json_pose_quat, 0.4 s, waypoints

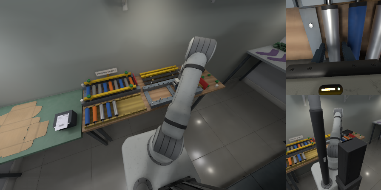R 502 -368 41, 0 0 -100, 6 -100 0, 42. Base. Camera -4 129 740, 59 -17 -79, -28 -96 0
{"arm": {"position": [0.502, -0.368, 0.041], "rotation": [0.000, -1.000, -0.029, 0.002], "gripper": 0.042}, "base": [0.000, 0.000, 0.000]}

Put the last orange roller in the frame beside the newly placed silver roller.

{"arm": {"position": [0.500, -0.338, 0.096], "gripper": 0.045}}
